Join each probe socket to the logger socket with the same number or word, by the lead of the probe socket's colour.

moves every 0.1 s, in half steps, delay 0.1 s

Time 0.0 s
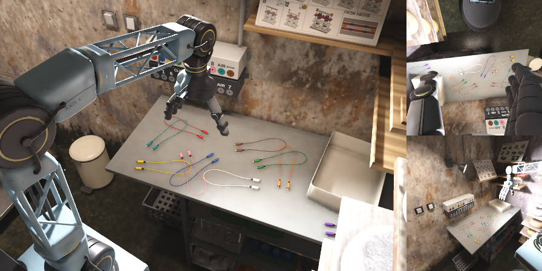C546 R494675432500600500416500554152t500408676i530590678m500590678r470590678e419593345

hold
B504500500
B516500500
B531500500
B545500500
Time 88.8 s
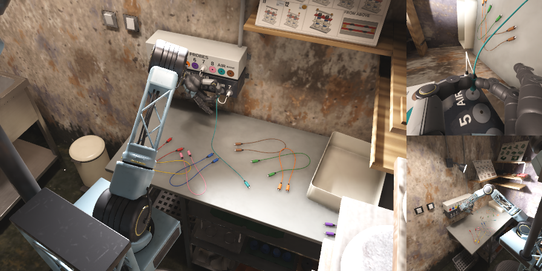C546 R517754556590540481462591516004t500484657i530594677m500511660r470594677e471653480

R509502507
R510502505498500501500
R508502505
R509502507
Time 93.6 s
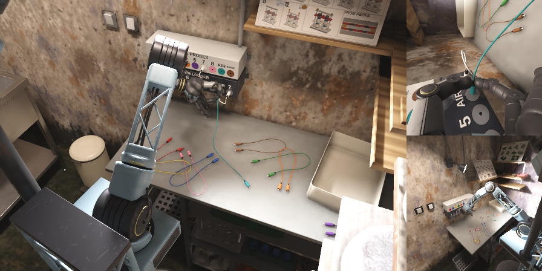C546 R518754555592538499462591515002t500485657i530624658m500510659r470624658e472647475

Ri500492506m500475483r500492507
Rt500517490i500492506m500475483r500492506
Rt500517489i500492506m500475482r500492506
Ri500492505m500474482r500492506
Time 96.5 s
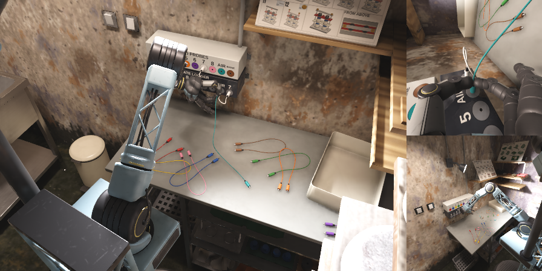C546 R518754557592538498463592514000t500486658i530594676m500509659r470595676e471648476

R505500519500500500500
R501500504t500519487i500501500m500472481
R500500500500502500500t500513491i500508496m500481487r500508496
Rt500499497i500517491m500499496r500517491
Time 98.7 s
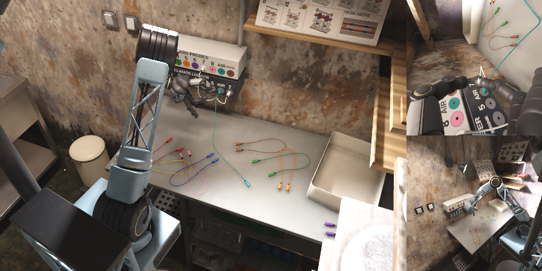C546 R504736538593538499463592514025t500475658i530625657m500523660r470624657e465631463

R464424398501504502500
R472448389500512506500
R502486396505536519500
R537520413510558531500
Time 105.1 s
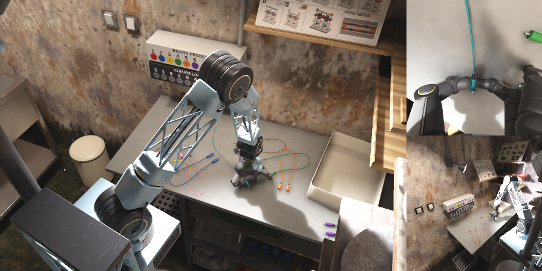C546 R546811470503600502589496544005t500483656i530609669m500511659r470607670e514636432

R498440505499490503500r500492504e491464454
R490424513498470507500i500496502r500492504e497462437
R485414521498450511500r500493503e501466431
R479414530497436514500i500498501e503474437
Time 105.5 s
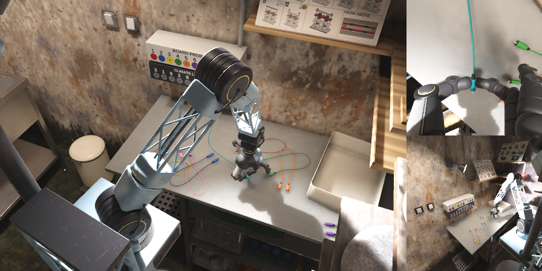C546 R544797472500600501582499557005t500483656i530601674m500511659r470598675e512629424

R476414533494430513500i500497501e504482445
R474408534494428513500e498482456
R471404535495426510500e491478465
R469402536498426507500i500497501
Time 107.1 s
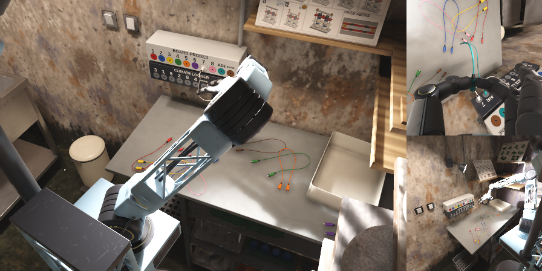C546 R513728512458583537438444555005t500483656i530596676m500511659r470594676e517622383

R469472564549480548500e599604496
R475476561546480551500e596614516
R479484566539482549500e584614540
R499508580524488534500e565600567
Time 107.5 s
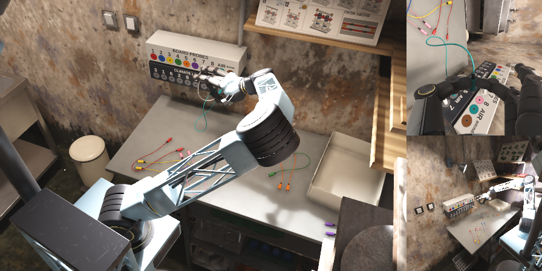C546 R506720525429549550456413523005t500483656i530596676m500511659r470594676e536641383

R521530593510496515500e542582585
R529532590e523560581
R526522573e511542567
R521512554e504528550
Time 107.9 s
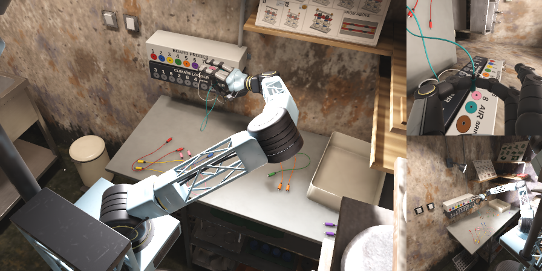C546 R510724543422537550465407514005t500483656i530596676m500511659r470594676e545658398

R517506538e503520535
R509504522e501510519
Re500502506
R500500500
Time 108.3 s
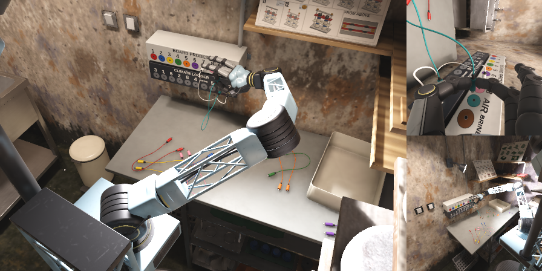C546 R513726550422537551465407515005t500483656i530596676m500511659r470594676e546663406

hold
hold
R504498509
R507494523502500499500
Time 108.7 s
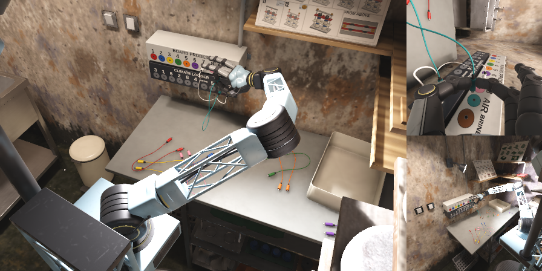C546 R513726550423537551465407515005t500483656i530596676m500511659r470594676e546663406

R509496533
R509498533
R506500526
R504500520
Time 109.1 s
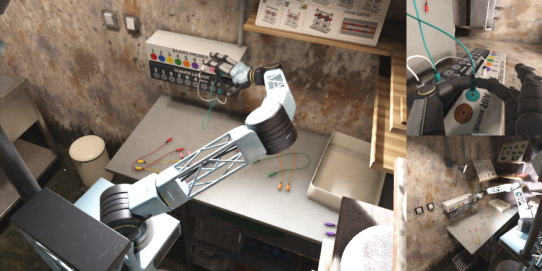C546 R515725556423537551465407514005t500483656i530596676m500511659r470594676e546665411

R499500515
R498502511
R497502510
R499502509
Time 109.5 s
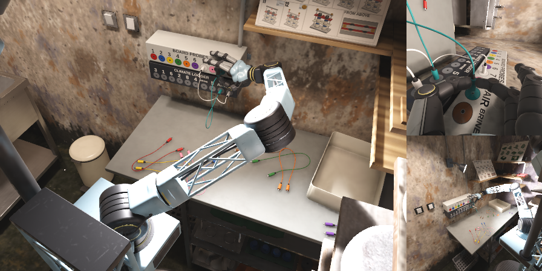C546 R515725559423537551465407514005t500483656i530596676m500511659r470594676e545666415

R499500509
R501500508
R505498507502502499500
R508498505502504499500
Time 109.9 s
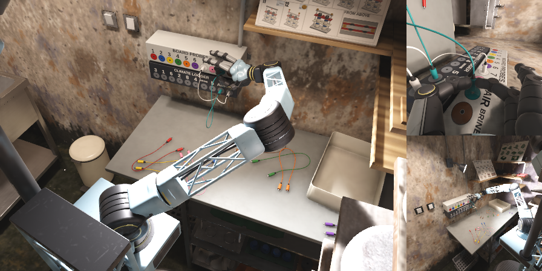C546 R515725560423537552465407514005t500483656i530596676m500511659r470594676e545667416

R510498505502506499500
R511498506502506499500
R511498506
R511498506
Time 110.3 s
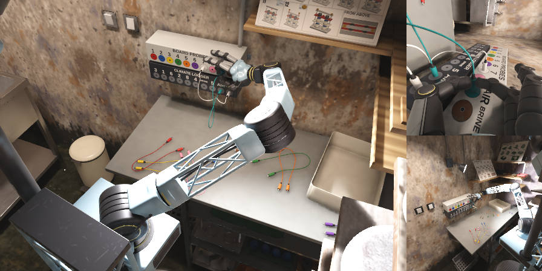C546 R516725561425537555465407514005t500483656i530596676m500511659r470594676e545667415

R509498507
hold
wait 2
R505500502
R503500501t500513493i500499500m500479487
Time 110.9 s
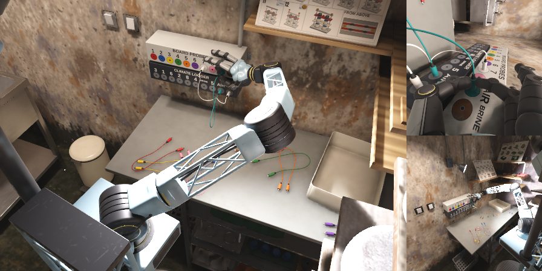C546 R516725561425537555465407514005t500483656i530596676m500511659r470594676e545667415

R502500499t500504498m500492496
Rt500499500i500501500m500499500
R503498501i500501500m500500499
Rt500499499m500500499
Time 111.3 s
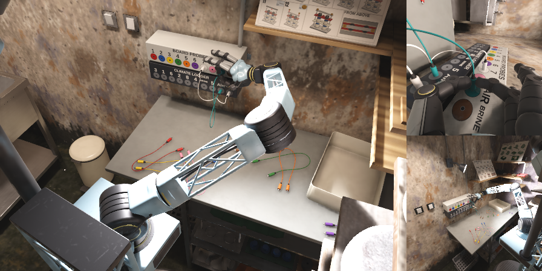C546 R516725561425537555465407514007t500482657i530595676m500512660r470594676e546666414

Rm500500499
R500500500t500497499i500502499m500503499r500502499
Rt500494500i500511494m500508499r500511495
Rt500493501i500517490m500509500r500516491
Rt500496501i500516490m500506501r500521488
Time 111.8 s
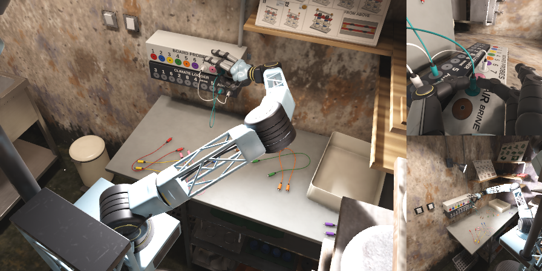C546 R516725561425537555465407514013t500479656i530598675m500515659r470597675e546666414

Rt500500501i500516489m500502501r500519487
Rt500502501i500512492r500514490
Ri500509493r500508493
Ri500506495r500505496
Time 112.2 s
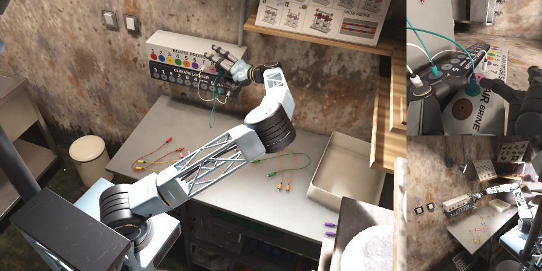C546 R516725561425537555465407514022t500476657i530618662m500521660r470620661e545666414

hold
hold
R497500497502504499500
R495500491504510499500
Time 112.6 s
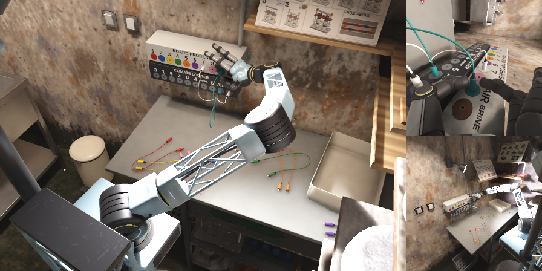C546 R516725561425537555465407514020t500477658i530624658m500521660r470625657e545666414

R493500488506514500500
R492500486506516498500
R493504488504514499500
R494500490504510499500
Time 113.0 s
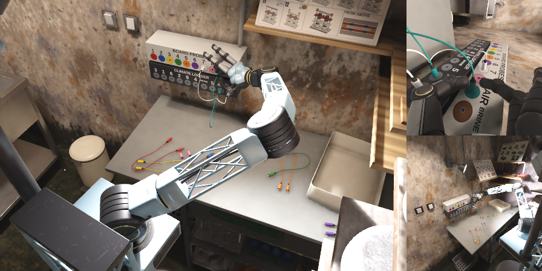C546 R515725559430535562465407514020t500477658i530624657m500521660r470625657e547664407

R496500495502506499500
hold
hold
Rt500501500m500498500
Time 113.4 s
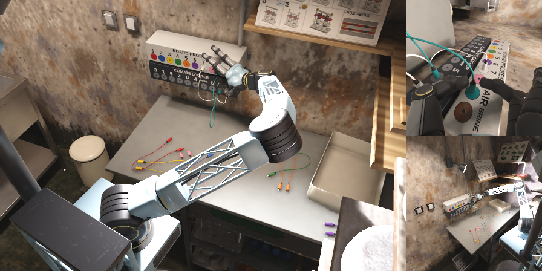C546 R514725558434535567465407515020t500477658i530624657m500521660r470625657e547663403

Rt500505500m500495500
hold
Rm500495500
Rt500504500m500495500
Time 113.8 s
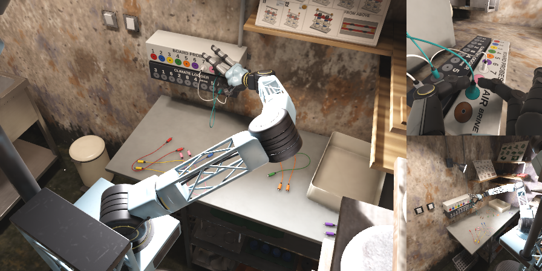C546 R514725558434535566465407515013t500481658i530624657m500516660r470625657e547663403

Rm500495500
Rt500504500m500495500
Rt500499500m500495500
Rm500495500
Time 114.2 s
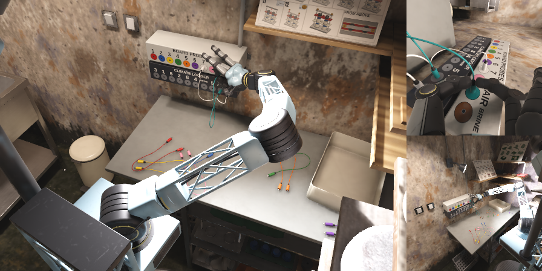C546 R514725558434535566465407515005t500483659i530624657m500511660r470625657e547663403

Rt500503498i500499501m500495497r500499501
Rt500512493i500494505m500485490r500496503
Rt500519488i500493506m500477481r500493506
Rt500519489i500492506m500474481r500492507
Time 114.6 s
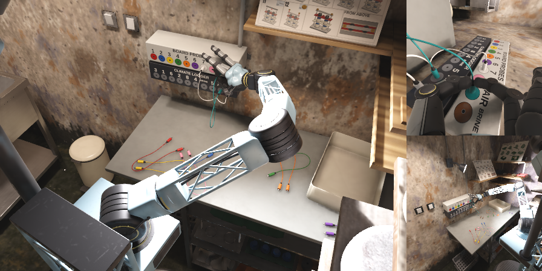C546 R514725558434535566465407515002t500484658i530621660m500509660r470622659e547663403

Rt500515492i500492506m500478485r500492506
Rt500511494i500492506m500483489r500492506
Rt500512493i500492505m500481488r500492506
Rt500514492i500492505m500479486r500492505
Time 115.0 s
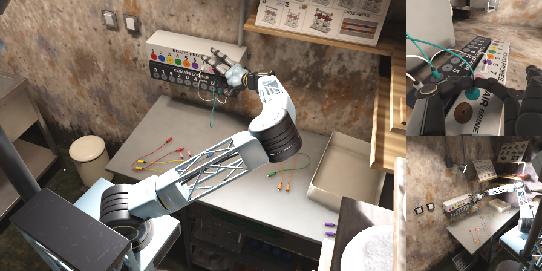C546 R514725558434535566465407515000t500485658i530612667m500509660r470613667e547663403

Rt500516490i500492505m500475482r500492505
R504498500t500518489i500492505m500472480r500496502
R507496502t500519488i500492505m500471478r500495503
R508496503i500493504r500495503
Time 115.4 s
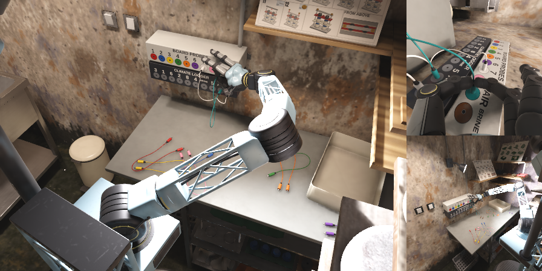C546 R514725558434535566465407515000t500486658i530603673m500509660r470605672e547663403

R509498507
R511498511
R511498513
R512498515
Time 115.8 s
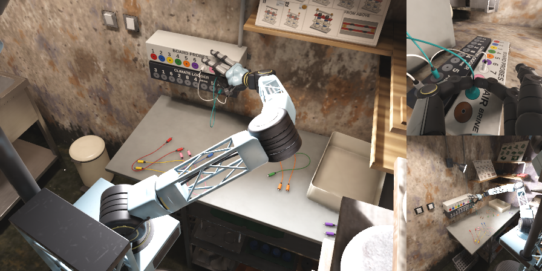C546 R515725558434535566465407515000t500486658i530598676m500509660r470600674e547663404

R511498513
R512498515
R514498518
R514498520
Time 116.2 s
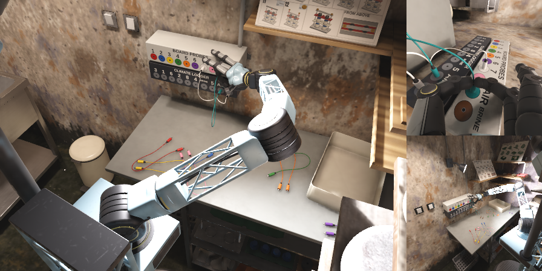C546 R515725558433535566466407515000t500486658i530597676m500509660r470600674e547664405

R513498523
R514498525
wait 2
R507500512502500499500
R501500502500500500500e497494499
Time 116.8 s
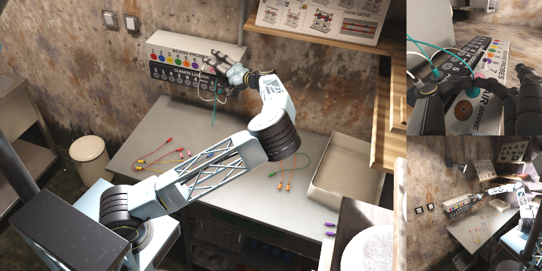C546 R515725559434535566466407515000t500486658i530597676m500509660r470600674e547664405

R500500500t500513491i500507496m500480485r500506496e496494501
Rt500500498i500519488m500498495r500513492e497496503
Rt500490501i500519488m500512499r500522485
Rt500488502i500516489m500514500r500519486
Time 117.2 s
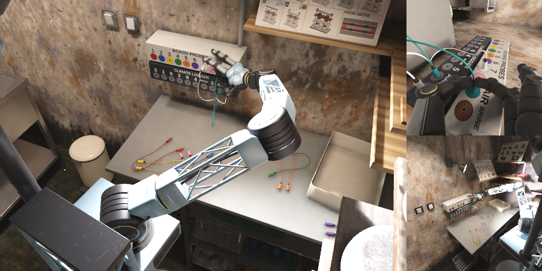C546 R515725558434535566466407515001t500486658i530603672m500510660r470605672e546663405

Rt500488502i500513490m500515501r500511491
Rt500494500m500507501r500506495
Rt500499499m500501500
hold
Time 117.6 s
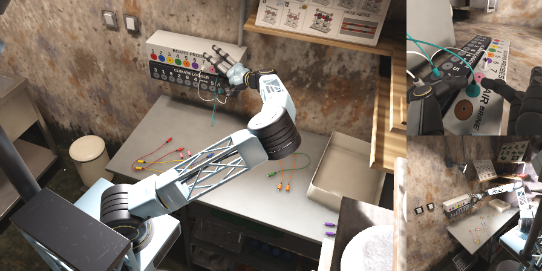C546 R515725559434535566466407515027t500474659i530623659m500524660r470623659e546663405

hold
hold
R505496481
R509490458
R501480426
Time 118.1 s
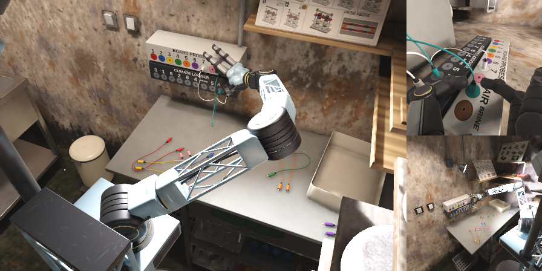C546 R515725558433535566466407515024t500475658i530625657m500523660r470625657e546662404

R484476403
R466468385
R461464378497500499500
R485482396487514490500e455430395
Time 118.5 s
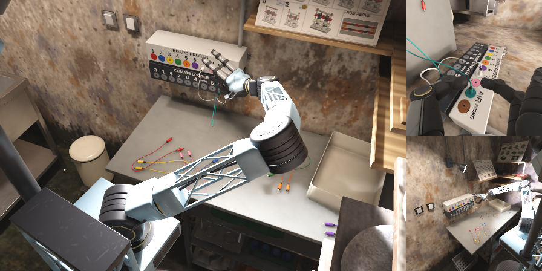C546 R513720539434535566466407515024t500475658i530625657m500523660r470625657e545655385

R518508424475530480500e436414420
R538524444467540476500e422406449
R541526456466540479500e417406474
R539524461469540482500e412408496
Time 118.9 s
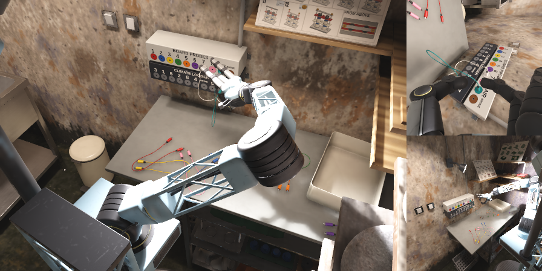C546 R515720521452552571460415535024t500475658i530625657m500523660r470625657e533638367

R539526463472540483500e406410511
R537528462471542486500e404416523
R539530461472544487500e401420537
R539530463473544491500e401426549
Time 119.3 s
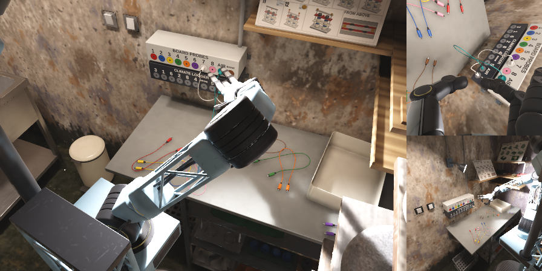C546 R524727513479571568466430563024t500475658i530625657m500523660r470625657e515621368

R536530467476544494500e409438557
R533530468479542495500e414448561
R531528471479540495500t500498500m500502500e420458565
R528526472481538496500t500494500m500506500e432468563
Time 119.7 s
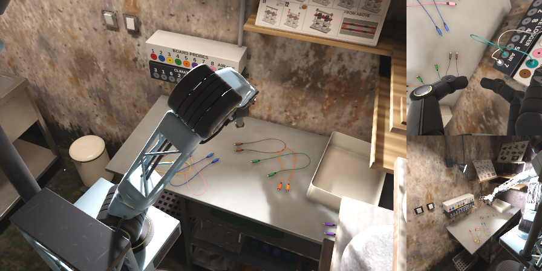C546 R532734505502582558486443581024t500475658i530625657m500523660r470625657e498609378

R525526475484536498500t500491501m500509501e443476557
R525526475487534499500t500490500m500510500e453482555
R525524477487534501500t500493500e460488552
R525526477487536501500e468494551
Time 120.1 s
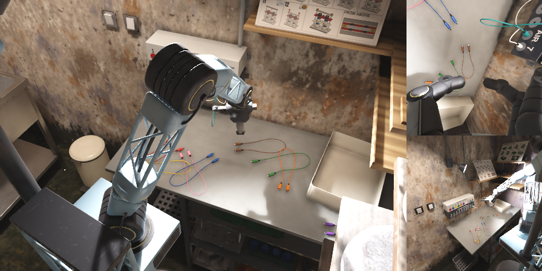C546 R538739499516587546508452588039t500468658i530625657m500530660r470625657e487604389

R528530474487538501500m500501500e478498549
R528532472487540501500e488502547
R530534471486542503500e498506546
R533538468487548505500e504512548
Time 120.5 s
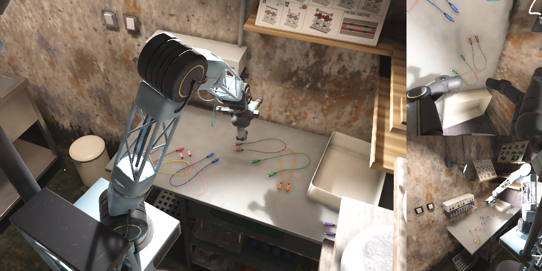C546 R544745494525591533532460586046t500464657i530625657m500534660r470625657e483603398

R536542465488552507500e508516553
R539546461487556510500e515520556
R543554457487564511500e531528559
R548562453488572513500e545538555
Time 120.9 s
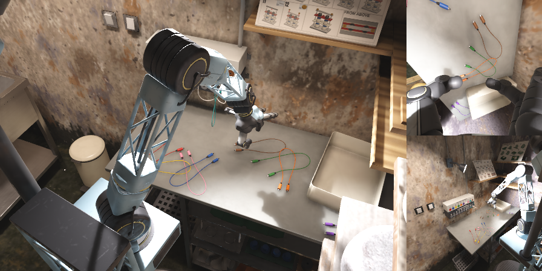C546 R551754486529595515564470571046t500464658i530625657m500534660r470625657e485607408

R551566450491576514500e550544556
R551568448493576516500e554546550
R549568449496574517500e560548539
R549566449500574517500
